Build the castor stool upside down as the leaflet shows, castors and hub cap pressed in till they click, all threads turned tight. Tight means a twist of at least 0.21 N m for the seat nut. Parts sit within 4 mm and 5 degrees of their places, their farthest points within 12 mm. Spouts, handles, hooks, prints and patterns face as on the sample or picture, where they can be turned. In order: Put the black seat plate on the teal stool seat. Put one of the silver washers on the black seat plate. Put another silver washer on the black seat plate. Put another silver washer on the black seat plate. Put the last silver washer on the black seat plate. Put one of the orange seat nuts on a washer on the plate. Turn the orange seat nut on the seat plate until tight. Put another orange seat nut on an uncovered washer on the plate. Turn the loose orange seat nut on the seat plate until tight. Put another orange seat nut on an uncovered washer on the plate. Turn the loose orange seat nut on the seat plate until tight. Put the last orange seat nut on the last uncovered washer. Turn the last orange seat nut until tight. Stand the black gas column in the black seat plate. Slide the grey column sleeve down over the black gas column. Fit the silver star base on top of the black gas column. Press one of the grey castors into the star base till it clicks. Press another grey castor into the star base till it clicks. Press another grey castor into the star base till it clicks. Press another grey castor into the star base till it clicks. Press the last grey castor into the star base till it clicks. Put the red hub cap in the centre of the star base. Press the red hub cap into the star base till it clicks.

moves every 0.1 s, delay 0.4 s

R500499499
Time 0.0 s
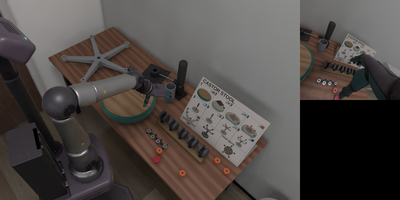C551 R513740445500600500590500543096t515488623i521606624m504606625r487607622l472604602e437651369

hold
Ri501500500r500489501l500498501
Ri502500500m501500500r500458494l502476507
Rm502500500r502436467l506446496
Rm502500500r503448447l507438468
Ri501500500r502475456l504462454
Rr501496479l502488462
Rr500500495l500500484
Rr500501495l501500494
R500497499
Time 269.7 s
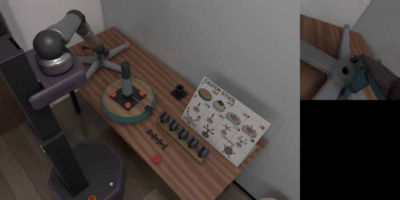C551 R419816604500600500507500600091t515491624i524591625m507603625r490540566l479539560e410688533

Rt500503501i500501500
Rt500526504i499490500m500489501r500500499l500500499
Rt502550499i498479498m499477499r500500497l501500497
Rt503566490i497469494m499468496
R502497499500501503500i497469494r500500497l501501497
R503493499500501506500t503555487i498465492m498468495r500500497l501501497
R503484500501501509500
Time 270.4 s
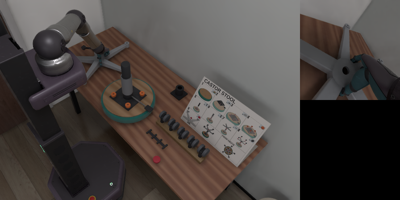C551 R419816604500600500506500600075t516502626i524585626m507599626r490540564l479539558e410688533

R503476500501500510500r500500497l500500498
R501468501501500509500r500500497l500500498e537472500
R500466503502500508500t505556486i498469494m497471496l500500498e530473500
R499469501r500501497l500501498
hold
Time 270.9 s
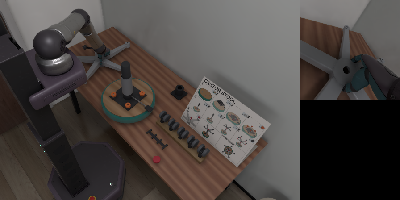C551 R420814603491600500507501600072t513504625i523585626m509597625r490540560l479540554e420686532

Rt511556486l500501499
hold
Ri500468493r499501499l500501499
R500493499500500502500
hold
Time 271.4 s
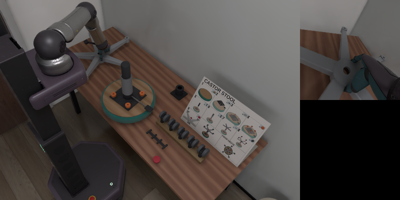C551 R419806604486599501507500600071t510505625i521586626m509597626r490541557l479541552e425678533

hold
hold
hold
R500486496
R502477494
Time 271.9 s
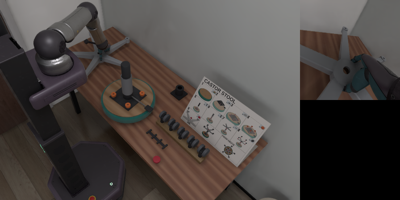C551 R419806604485599501507500600071t512505625i522586626m509596626r490542556l478542551e427678533

R505464488
R509456481
R514451473t510555486m496471496r500501500
R517449469500499501500
R519450466
R520451464e514451491
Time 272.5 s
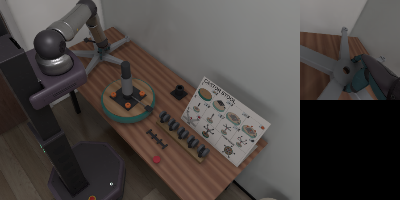C551 R421798601485599501507500600071t512505625i522586626m509596626r490542556l478542551e426667534

R520452463500498501500e515454488
R520453462e518456485
R521454462500498501500e523458481
R521455461500497501500e524459478
R522456461e524461475
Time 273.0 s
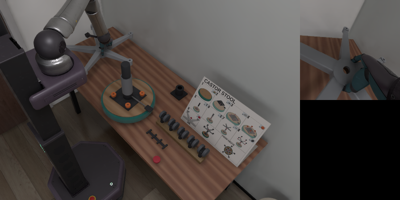C551 R429779588485599502506499600071t514505626i522586626m509596626r490543556l478542551e430645532

R521456461499497501500e524462472
R521456461500497501500e523463470
R521456460500496501500e522464467
R522457460500496501500e519465466
R522457460500497501500e517466464
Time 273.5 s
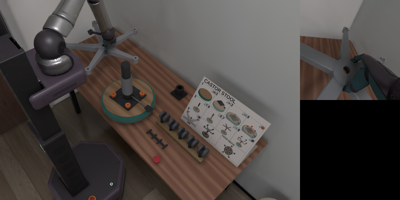C551 R438764574485599502503499600071t514505625i522586626m509596626r490543556l478542551e437627524

R522458460500497501500e514467464
R522458459500497501500t507556486m496472496e511468463
R522459459500497501500e507470464
R522459458500497501500e503472464
R523460458500497501500e500474466
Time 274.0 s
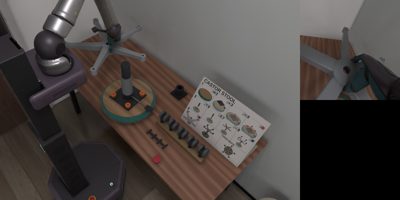C551 R449746556486599502497498600071t514505626i522586626m509596626r490543556l478542551e445611510

R523461458e497476467
R524463457
R524465456500499501500
R525467455
R526471454500499501500
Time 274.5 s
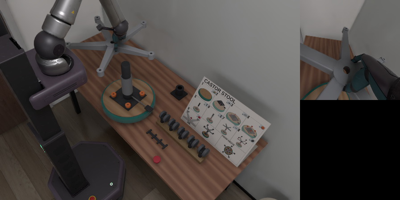C551 R458732541486599502493497600071t513505625i521586625m508596626r490543556l478542551e446598495

R526480454499499501500t507555486
R525492457
R518508467
R511519479
R505522490
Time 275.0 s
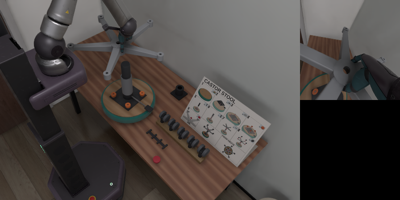C551 R469720523486599502492497600071t514505625i521586625m508596626r490543556l478542551e445591484

R502517496
R500509498t506556486i500468494m498472496
hold
hold
hold
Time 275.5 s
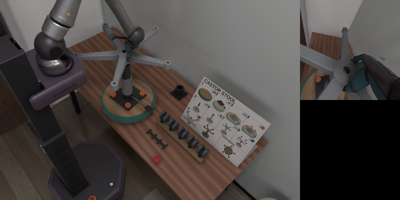C551 R476726512486599501491498600071t513505625i521586625m508596626r490543556l478542551e454596484

hold
Rt511555486m496471496
hold
R499495500
hold
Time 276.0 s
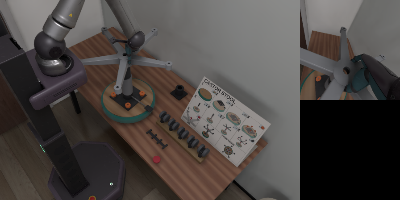C551 R476729512486599501491498600071t509506625i522586626m510596626r490543556l478542551e455598485

hold
R498498499500501502500t510556486
R498502498500502504500
R498504498
R499504499500502502500
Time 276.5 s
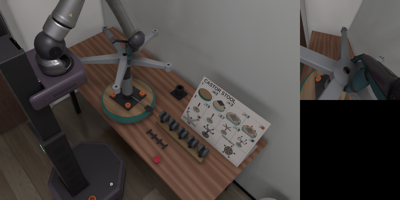C551 R476729512486599501491498600071t511505625i522586626m510596626r490543556l478542551e455598485

R499502499500501499500
R499502498500501497500
R498503498500500496500
R498502499500500496500
R498504499500500497500
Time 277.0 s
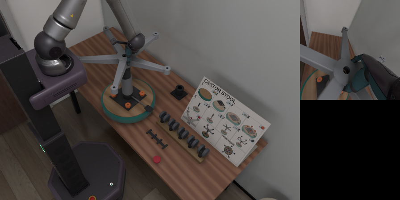C551 R475732512483599501493498600071t513505625i522586626m509596626r490543556l478542551e458600486

R498505499
R498505499500500499500
hold
hold
hold
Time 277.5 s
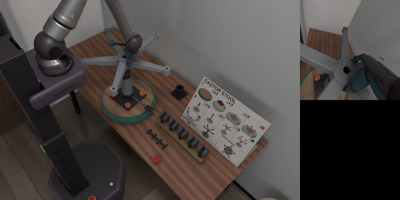C551 R475733512490599502494498600071t513505625i522586626m509596626r490543556l478542551e458600486

hold
R498506499
R498511499500500499500
R498516499500500497500
R498518498
R497518498500501497500
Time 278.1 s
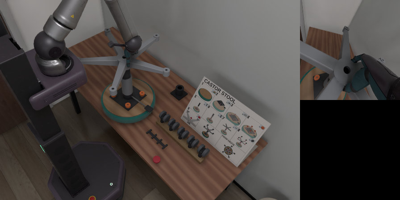C551 R475734512490600501493498600071t514505626i522586625m509596626r490543556l478542551e458601486

R497517499
R498516499500500498500
R498514499
R498512499
R498510499
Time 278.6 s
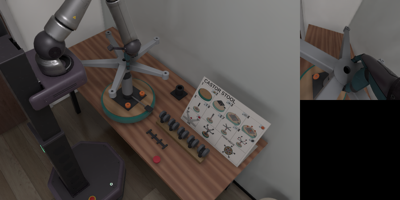C551 R475740512494600502494498600071t516505626i522586625m509596626r490543556l478542551e462605488

R498511499t504556486m497473496
hold
hold
R498510498
hold
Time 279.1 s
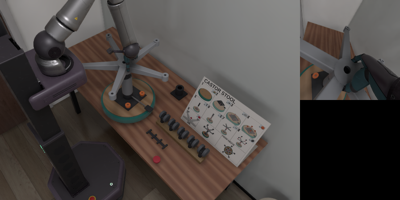C551 R475743513495600502494498600071t516505626i522586625m509595626r490543556l478542551e464608489

hold
R498506498
R498503498
R498502498
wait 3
R498508498500500499500t501530498i500484499m498486500
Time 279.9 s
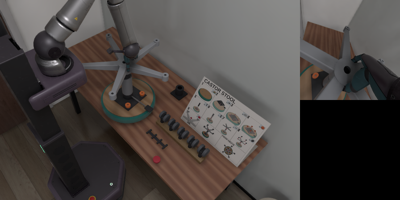C551 R475743513495600502494498600071t515505626i522586625m509595626r490543556l478542551e463607488

Rt501500500i500499500m500499500
Rt500498500i500502500m500502500
Rt500496500i500504500m500504500
Rt501490499i500513500m499510500r500499502l500499501
Rt501487498i501518499m498510500r500499504l501497503
Rt501487496i501512499m498506499r500499505l500499504
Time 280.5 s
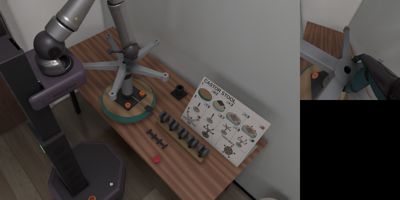C551 R475745513496600502494498600075t515502625i522588625m510597626r490543556l478542551e464608489

Rt501490497i502506499m498501500r500499509l500499503
Rt502494497i501501500r500499509l500499506
Rm499500500r500500509
R499501499t501499499
Rt501501501
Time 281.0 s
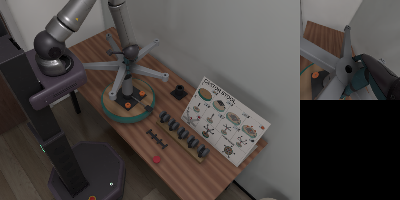C551 R475745512496600502494497600096t514486622i523605624m507607625r490541561l478540554e465609489

Rt501503502r500500502
Rt502503502
Rt502503501i501499500
Rr500501499
R499500499t502502501
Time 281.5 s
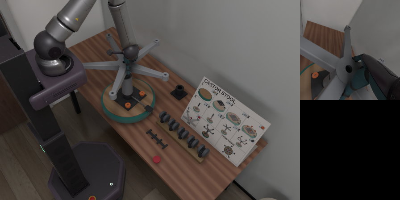C551 R475745512496600502494497600096t515485622i523606624m507606625r490540570l478539559e465609489

R499493499t503502501i500501500r500501498
R499484499
R499472499t501501500r500500498
R499464496t499501500
R502461485500501500500t498500500
R504463470500502500500t498499500r500499499
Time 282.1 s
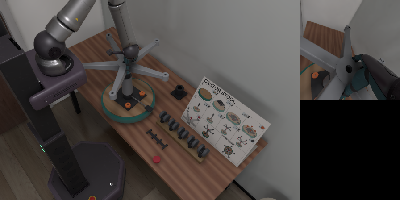C551 R475744512496600502494498600096t517488623i524606624m507607625r490541569l478539559e463607488

R509472450500505500500
R511484435500507500500
R513499426500512500500
R515513424499517500500
R521526430499523500500
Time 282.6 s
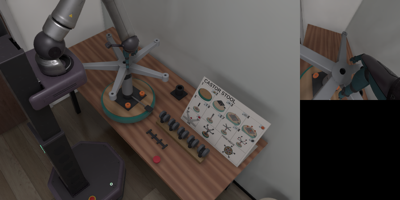C551 R476728504496600502496498600096t515488623i524606624m507607625r490540567l478539559e455595480

R528537438499527499500
R537546451498532499500
R544552463498534499500
R547557476498535499500
R549560486498534499500
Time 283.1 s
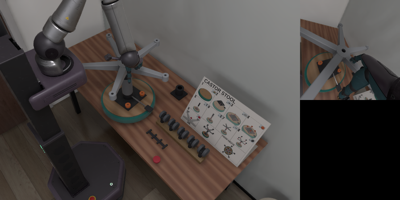C551 R484732477497600503518498598096t515488623i524606624m507607625r490540566l478539559e467601468

R549562497498531499500
R548563505498528499500
R547563511499522499500
R544563516499517499500
R539561517500511499500
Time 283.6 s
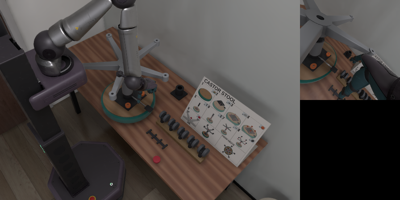C551 R503756464498600501563500578096t515488623i524606624m506607625r490540566l478539559e484623464

R533557516500507499500
R523548512500504499500
R514539508
R506529505
R502521503
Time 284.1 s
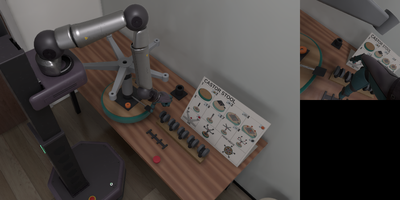C551 R524785469498600500582501557096t515488623i524606624m507607625r490540566l478539559e491648467

R500512501
R499505501500500499500
R499501500
hold
hold
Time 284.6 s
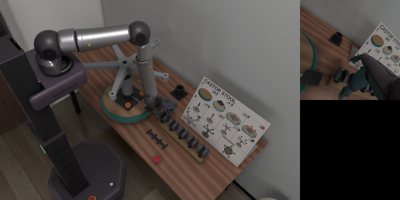C551 R527798471499600500583501556096t515488623i524606624m507607625r490540566l478539559e492661467

R500506500t500513501i500488501m500488500
R500513501
R500521501t500514501i500487500m500488500
R500525501i500491500m500489500
R500523500t500508500i500495500m500495500
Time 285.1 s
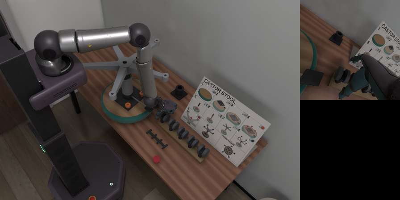C551 R528800471499600500583500556092t515492624i524599626m506600625r490540566l478539559e492662467

R499518500t500501499i500496500m500495500
R499511500t500501498
Ri500496500m500495500r500500499
Rt501518500i499489500m500488499r500500497l501501498
Rt500504500i500498500m500497500r500500499l501500500
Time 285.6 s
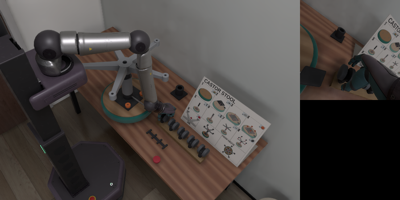C551 R528808472499600500583500556067t515506625i524588625m506589625r490540566l478539559e492671466

Rt500498500i500504500m500504500r500500501
Rt499491499
Rt499495499
Ri500501500m500501500
Rt500506500i500495500m500495500
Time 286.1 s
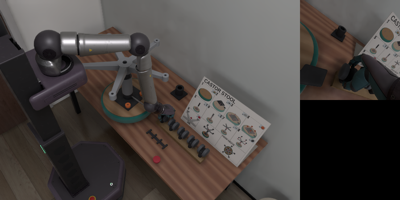C551 R528810472499600500583500556056t516512625i524583625m506583625r490540565l479539559e492673466

Rt500507500
Rm500495500
Rt500505500i500495500m500495500
Rt500504500i500495500m500495500
Rt500504500i500495500m500495500
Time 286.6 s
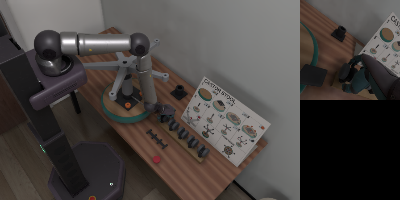C551 R528810472499600500583500556057t515511624i524583625m506583625r490540566l479539559e492673466

Rt500499500i500495500m500501500
Ri500495500m500501500
Ri500495500
Ri500495500
Ri500495500
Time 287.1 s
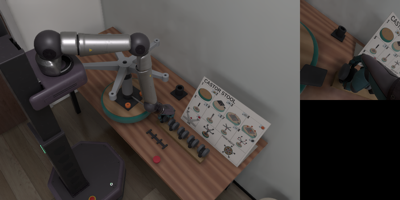C551 R528810472499600500583500556048t515515624i524576626m506579626r490540566l479539559e492673466

Ri500494500
Ri500494500
Ri500494500
Ri500494500
Rt501514499i499494498m500494499r500501499l500501499
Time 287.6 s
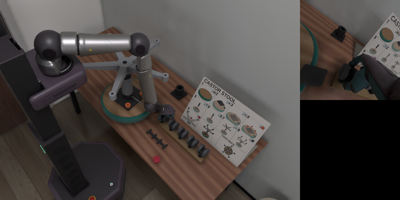C551 R528810472499600500583500556045t515514624i524567626m506580626r490540566l479539559e492673466

Rt502528495i498489496m500487497r500500497l500500498
Rt504538489i497484493m499483495l501500497
R499497499r500500497l501500497
R499493499t504536489i498480493m499482495r500500497
R500487500r500500497l500500498
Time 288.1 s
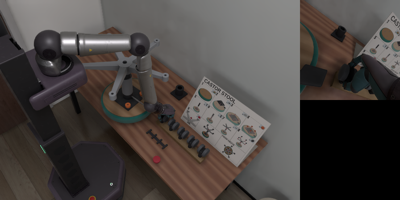C551 R528810472499600500583500556041t515516624i524564626m506578625r490540565l479539558e492673466

R500481500t503535489r500500497l500500498
R499478500
R499480500t502536489r500500497l500501498e500483507
R499485500e500488505
hold
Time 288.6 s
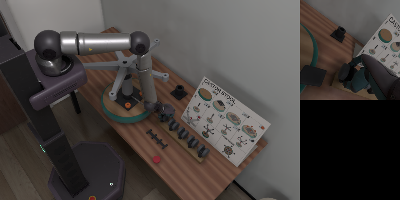C551 R528807472499600500583500556039t516517624i525564626m506577625r491540561l479539555e492669466

Rt502537489r499501499l500501499
hold
hold
R499493499r500501499l500501499
R499486499
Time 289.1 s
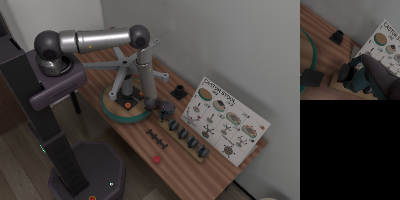C551 R528801472499600500583500556039t515517624i525564626m506577625r490540558l479540552e492664468

R498481499
R497479499r500502499
R493472497500501500500
R488463494500502500500
R480451490500503500500
R473442486500504500500
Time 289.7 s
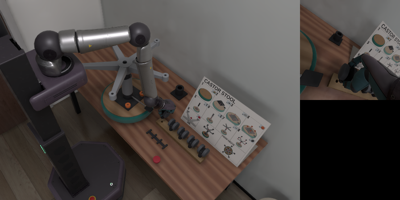C551 R527796472500600500583500556039t515517624i525564626m506577625r490542556l478542551e492659468

R468436484500505500500
R464434484500508500500
R462433490500511500500
R460433497500515500500e466434514
R459434508500518501500e456435525
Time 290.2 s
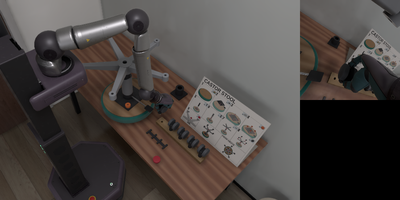C551 R519775467500600500586500552039t515517624i525564626m506577625r490543556l478542551e489639468

R459437519500522501500e446436532
R460441529500525500500
R461445535500528500500
R466455535500526500500
R472465533501522501500
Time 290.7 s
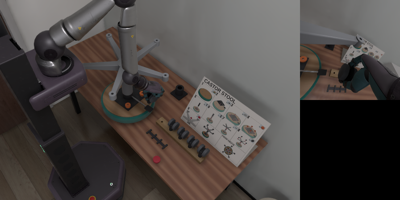C551 R505750466500600500594500534039t515517624i525564626m506577625r490543556l478542551e473610475

R478473530501519501500
R481477527500518501500
R484480525500516500500
R485483523500514500500
R487486521500513500500
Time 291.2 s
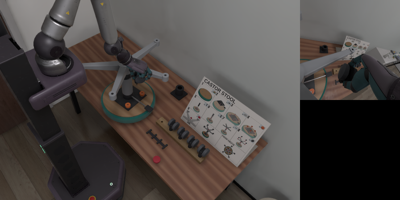C551 R490728480500600500600500496039t515517624i525564626m506577625r490543556l478542551e442592491

R487487520500512500500
R488486521501512500500
R486483528501513499500e397565545
R482479536501517499500e393578534
R477476543501521499500e402577518
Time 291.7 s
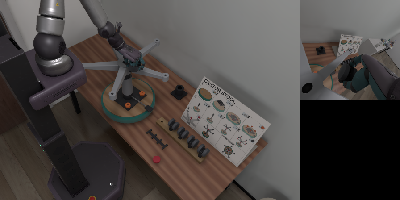C551 R484722489500600500597500476039t515517624i525564626m506577625r490543556l478542551e410596508

R472476550500524499500
R469479556500525500500
R467485563499524500500
R467492567499522500500
R467498569500519500500e489531503
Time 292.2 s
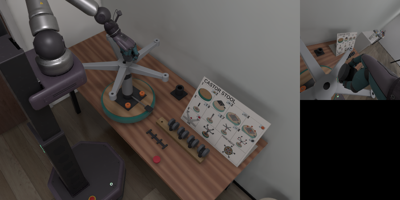C551 R476715504500600501588500453039t515517624i525564626m506577625r490543556l478542551e369625520

R468502569500515501500e498525506
R468502569500511501500
R469501568500508501500
R471499561500506501500
R473498552
